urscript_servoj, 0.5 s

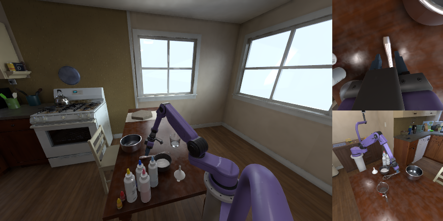R joints 2 20 59 93 43 29 -98, 566 -105 61, 22 27 -94, 62 -78 -7, 39. Camera 29 461 708, 49 -80 -33, -85 -52 0
servoj([0.0436, 0.3429, 1.0292, 1.6150, 0.7490, 0.5060, -1.7146])
rq_move(149)

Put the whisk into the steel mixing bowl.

servoj([0.0325, 0.3194, 1.1623, 1.5098, 0.7960, 0.4739, -1.7358])
